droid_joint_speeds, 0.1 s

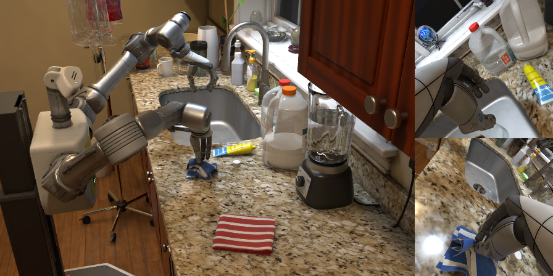R joints -47 141 69 122 134 -39 -14, 496 -132 969, 0 1 -100, 34 94 1, 0, tips 17 39 135, 24 53 132, 6 52 129, -11 57 130. L joints 112 60 -62 95 -91 95 -123, 563 101 1133, 2 0 -100, -100 6 -2, 40, tips 14 -23 134, 25 -79 135, 6 -79 135, -11 -79 131. Torso joints 514. Camera 235 -1498 1730, 19 88 -44, 97 -22 -3

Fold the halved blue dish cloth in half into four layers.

[0.10, 0.11, -0.03, -0.13, 0.04, -0.43, 0.04, 1.00, 0.000, 0.000, 0.000, 0.000, 0.000, 0.000, 0.000, 0.000, 0.000, 0.000, 0.000, 0.000, 0.00, 0.00, 0.00, -0.01, 0.00, 0.00, 0.00, 0.61, 0.000, 0.000, 0.000, 0.000, 0.000, 0.000, 0.000, 0.000, 0.000, 0.000, 0.000, 0.000, 0.000]
